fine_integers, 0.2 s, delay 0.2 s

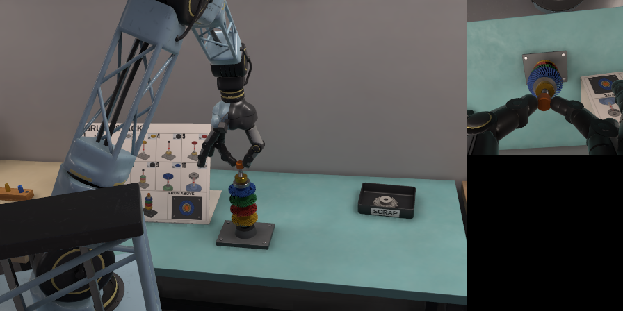R 522 -387 253, 0 -1 -100, 52 85 -1, 15, tips 0 -22 175, 30 98 175, 0 17 177, -30 99 175. Camera -808 -192 975, 88 -12 -47, -18 -98 -8
52173,-38697,25297,-8528,-30218,163,1525,0,-2171,17491,3034,9839,17516,0,1684,17747,-3034,9888,17497

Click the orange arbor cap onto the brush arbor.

52173,-38620,24907,-8519,-30235,120,71,0,-465,16792,3034,9802,17534,0,-1036,16516,-3034,9849,17517
